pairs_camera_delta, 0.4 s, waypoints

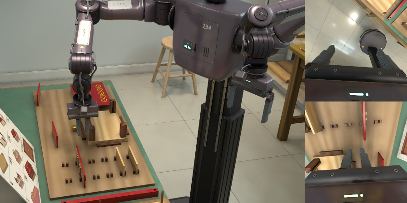R -266 115 1791, -6 87 49, -96 9 -27, 20. L 280 27 1389, -6 87 49, -74 -37 57, 110. Base. Camera 1103, 6 -87 -48

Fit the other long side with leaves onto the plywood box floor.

R: position x=+3 y=+76 z=-90 rotation rx=-0.2 ry=-0.1 rz=+0.0 | L: position x=+1 y=+0 z=+0 rotation rx=+0.1 ry=+0.0 rz=+0.0 | base forward=+0 left=+0 turn_left=+0.0
